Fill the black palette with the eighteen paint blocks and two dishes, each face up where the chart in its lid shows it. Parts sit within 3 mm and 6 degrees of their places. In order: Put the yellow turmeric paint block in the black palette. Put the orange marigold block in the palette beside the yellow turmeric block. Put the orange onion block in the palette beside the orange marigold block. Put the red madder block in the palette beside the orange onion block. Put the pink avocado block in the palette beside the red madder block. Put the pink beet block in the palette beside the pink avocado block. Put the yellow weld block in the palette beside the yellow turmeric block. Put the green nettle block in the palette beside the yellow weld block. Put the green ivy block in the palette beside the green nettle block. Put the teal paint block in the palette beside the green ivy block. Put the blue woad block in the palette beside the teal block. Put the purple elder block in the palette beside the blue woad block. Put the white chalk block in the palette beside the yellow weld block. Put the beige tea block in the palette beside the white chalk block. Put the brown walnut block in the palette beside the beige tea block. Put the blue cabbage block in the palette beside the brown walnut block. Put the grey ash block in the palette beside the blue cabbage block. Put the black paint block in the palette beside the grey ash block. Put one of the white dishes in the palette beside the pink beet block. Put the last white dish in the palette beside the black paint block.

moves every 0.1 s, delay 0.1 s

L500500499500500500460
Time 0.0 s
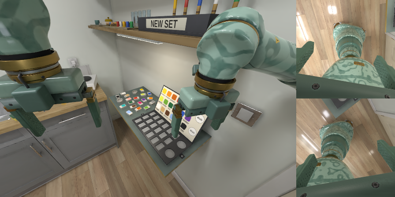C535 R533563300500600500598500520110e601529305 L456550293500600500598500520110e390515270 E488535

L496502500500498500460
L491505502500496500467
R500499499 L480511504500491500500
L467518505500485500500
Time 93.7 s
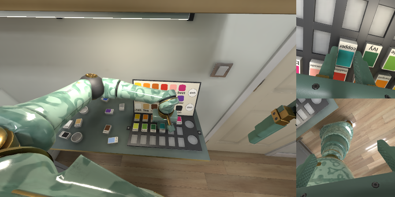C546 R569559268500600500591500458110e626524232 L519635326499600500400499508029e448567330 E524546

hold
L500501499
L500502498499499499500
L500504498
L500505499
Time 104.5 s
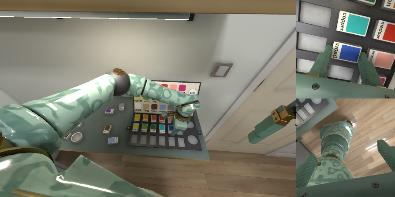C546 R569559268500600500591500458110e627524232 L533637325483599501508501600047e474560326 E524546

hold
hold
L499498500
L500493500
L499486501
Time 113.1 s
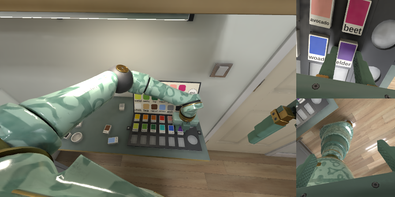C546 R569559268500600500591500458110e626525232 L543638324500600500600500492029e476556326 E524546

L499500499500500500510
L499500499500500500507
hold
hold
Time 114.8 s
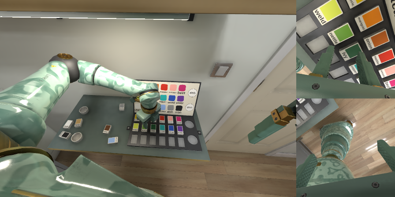C546 R569559268500600500591500458110e627525232 L499626327501600501566499575041e432550333 E524546

L430500504499462501500
L432500504499463501500
L432500504500463501500
L431500504500462501500
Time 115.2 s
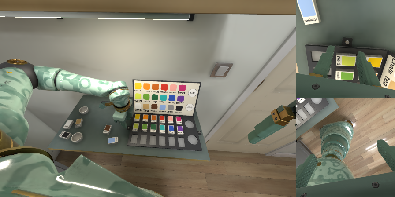C546 R569559268500600500591500458110e627525232 L469626330501600500516500599041e404550322 E524546

L431501503500462501500
L432500504500463501500
L431500504499463501500
L431500504499463501500
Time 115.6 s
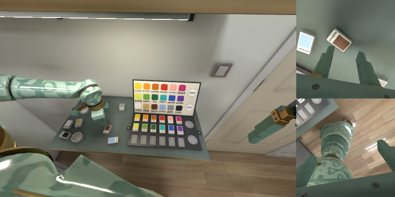C546 R569559268500600500591500458110e627525232 L440627332500600500462500592041e382546303 E524546

L432500505500463501500
L432500505500463501500e481491460
L433500504500463501500e487494465
L435502504500463501500e490497470
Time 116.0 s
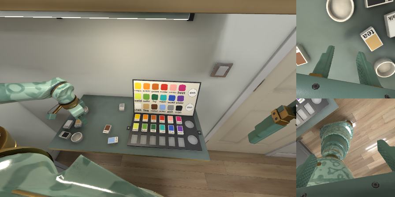C546 R569559268500600500591500458110e627524232 L412627334501600499419501559041e371540284 E524546

L443507503500466501500e495499482
L455512502500471501500
L473512501501481501500
L486509501501490501500
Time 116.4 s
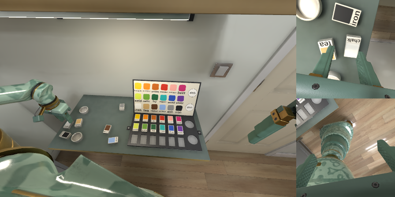C546 R569559268500600500591500458110e627525232 L389630335501600499401501516041e369540276 E524546

L495505500500496501500
hold
hold
hold
hold
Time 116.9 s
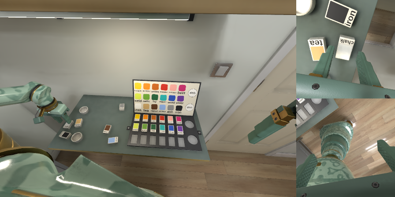C546 R569559268500600500591500458110e627524232 L387632335500600500401500510041e369540276 E524546

hold
L501499500
hold
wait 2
L501507501
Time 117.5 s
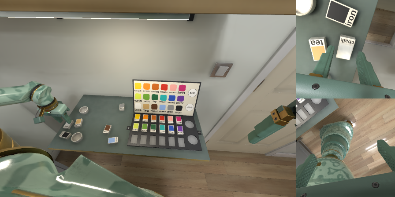C546 R569559268500600500591500458110e627524232 L388632335500600500401500510041e369540276 E524546

L501513501500500499500
L500515501
L499513500
L500509499
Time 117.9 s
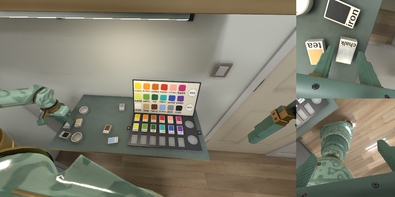C546 R569559268500600500591500458110e627524232 L388637336501600499401501510041e370541278 E524546

L501505499
L500502500
hold
hold
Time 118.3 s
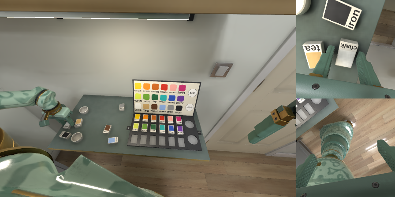C546 R569559268500600500591500458110e627524232 L388640336501600500401501510041e370542280 E524546

L500499499500500500460
hold
hold
L500500500
hold
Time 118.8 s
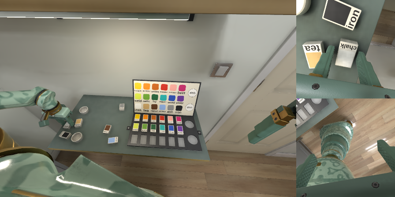C546 R569559268500600500591500458110e627524232 L388639336501600500401501510037e370542280 E524546

hold
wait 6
L499493500
L500485500
L504476499
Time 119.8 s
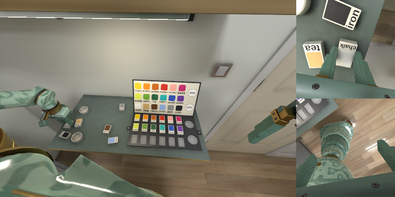C546 R569559268500600500591500458110e627524232 L388639336501600500401501510029e370541279 E524546

L510472498
L522477495
L535485492500500500500e499501497
L548493490
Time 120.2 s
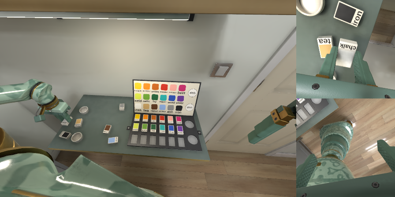C546 R569559268500600500591499458110e627524232 L392628335501600500401501510029e369539275 E524546

L557497488
L561500486500499499500
L562500486
L561500486
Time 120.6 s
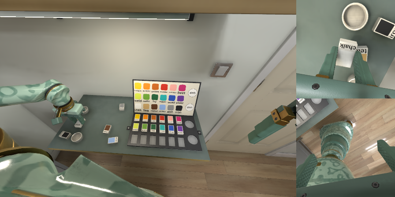C546 R569559268500600500591499458110e627524232 L415627330500600500400500510029e370541281 E524546

L561500486
L562499486500499499500
L561499486
L561500485e538511549
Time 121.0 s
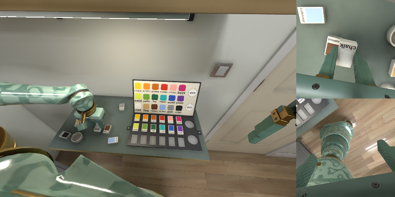C546 R569559268500600500591499458110e627524232 L441627324500600500400500509029e378545298 E524546

L561500486e545510549
L560499487500499499500e550511545
L556500487
L545502490
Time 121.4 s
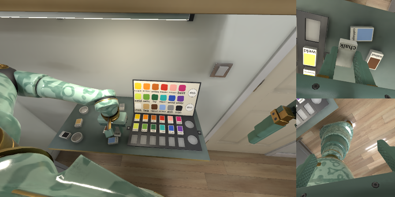C546 R569559268500600500591499458110e627524232 L467627317500600500400500508029e397550318 E524546

L534506492
L520513494
L509518497
L502516499
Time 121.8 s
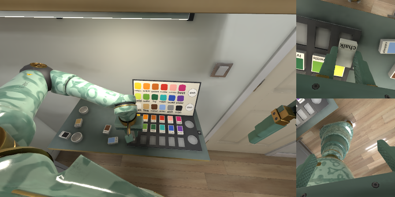C546 R569559268500600500591499458110e626524232 L482630314501600500400501508029e413555326 E524546

L500511500
hold
hold
hold
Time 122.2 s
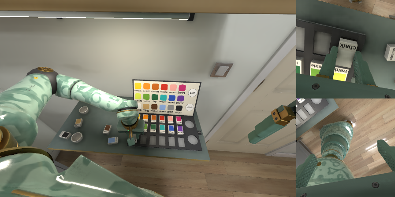C546 R569559268500600500591500458110e627524232 L483635314501600500400501508029e414558326 E524546

hold
L499502500499499501500
L498504500
L499505500500499501500
L499505500
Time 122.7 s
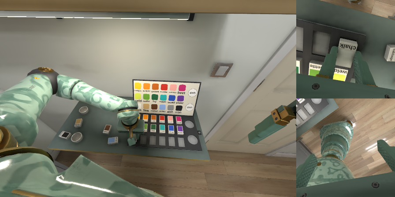C546 R569559268500600500591500458110e627524232 L482636314500600499400500507029e414558326 E524546

L500505499
L500504499
L499503500
hold
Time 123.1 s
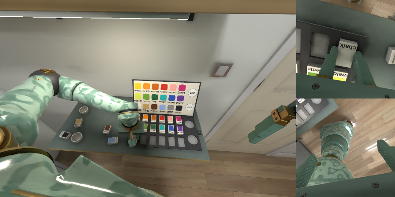C546 R569559268500600500591500458110e626524232 L482638314500600500400500506029e415560326 E524546

hold
L499500500500500500510
L499500500500500500507
hold
